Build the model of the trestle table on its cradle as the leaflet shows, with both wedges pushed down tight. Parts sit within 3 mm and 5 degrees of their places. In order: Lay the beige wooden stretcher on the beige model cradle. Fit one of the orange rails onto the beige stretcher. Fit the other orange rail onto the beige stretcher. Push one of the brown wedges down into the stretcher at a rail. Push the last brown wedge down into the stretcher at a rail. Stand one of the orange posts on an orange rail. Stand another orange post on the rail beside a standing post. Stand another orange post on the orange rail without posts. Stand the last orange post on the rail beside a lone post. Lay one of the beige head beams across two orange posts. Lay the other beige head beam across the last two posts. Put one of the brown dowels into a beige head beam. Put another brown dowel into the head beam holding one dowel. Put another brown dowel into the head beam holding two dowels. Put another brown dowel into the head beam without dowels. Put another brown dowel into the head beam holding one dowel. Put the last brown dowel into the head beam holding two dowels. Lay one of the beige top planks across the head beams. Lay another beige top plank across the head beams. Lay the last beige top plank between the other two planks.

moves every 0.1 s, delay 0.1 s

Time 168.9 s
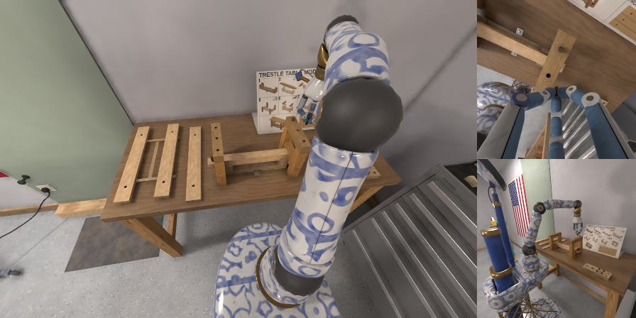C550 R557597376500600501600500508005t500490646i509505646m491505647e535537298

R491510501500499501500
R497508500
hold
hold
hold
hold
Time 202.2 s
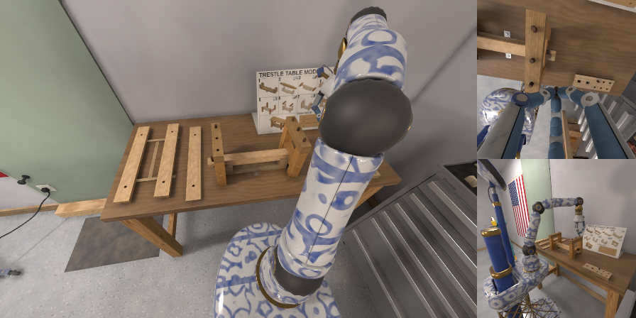C550 R565591371501600501599499483005t500489646i509505647m490505647e536536296

R448486510500485501500
R450490506500486500500
R452493504500486500500
R454496502499487501500
R456499500499488501500
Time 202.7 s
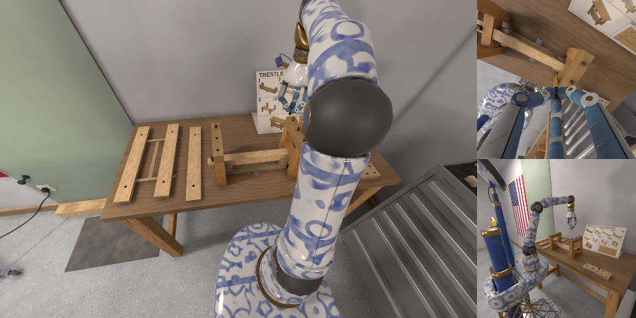C550 R537585375501600501599499511005t500489646i509505647m490505647e530535295

R459501499500488501500
R461503497500489501500
R464505496500490500500
R466505495500490500500
R467506494500491501500
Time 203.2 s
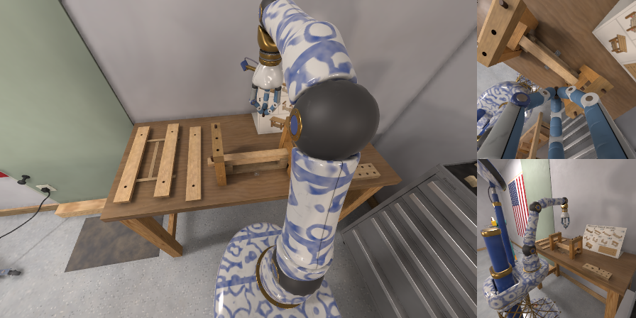C550 R515586373501600500595499532005t500489646i509505647m490505647e525535293

R468507494500491501500
R468507494500491500500
R468507494500491500500
R469507494500491501500
R469507494500492501500
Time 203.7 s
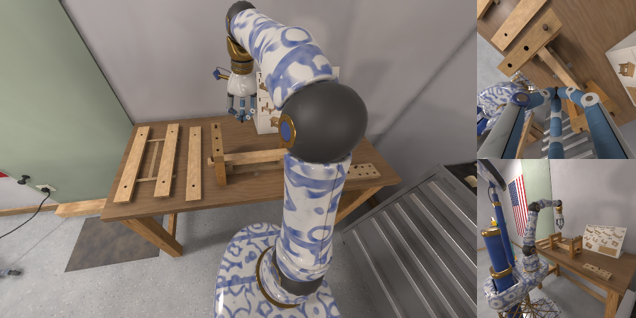C550 R497590370501600500587499549005t500489646i509505647m490505647e522535292

R469507493500491500500
R469507493500491500500
R469507494500491501500
R471508495500492501500
R480512496500495500500
